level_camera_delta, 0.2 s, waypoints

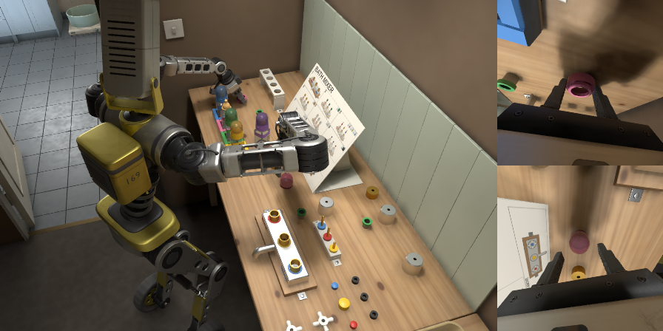R 109 998 1016, 0 100 0, -82 0 -57, 64. L -57 1053 1540, 45 88 16, -33 0 94, 49. Base. Camera 1076, -2 69 72, 100 3 0

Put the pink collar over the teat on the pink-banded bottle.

R500500500 L500471500500500500495 B500500500
